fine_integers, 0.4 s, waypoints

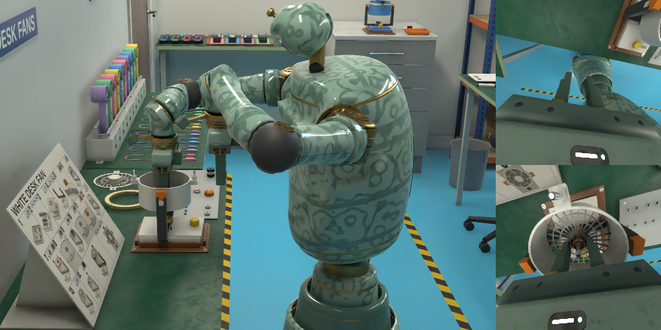R 480 -38 126, 1 0 -100, -18 -98 0, 30. L 367 184 242, -1 -1 -100, -18 -98 1, 26. Base. Camera 577 1683 807, -17 -93 -33, -98 17 1
47979,-3755,12585,-31258,2797,-79,3033,36676,18412,24171,31217,-2853,-111,2612,0,0,0

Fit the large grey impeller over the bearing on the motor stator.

48598,-3945,17655,-31249,2953,-64,3457,36703,18377,24176,31220,-2853,-112,2612,4,1,3
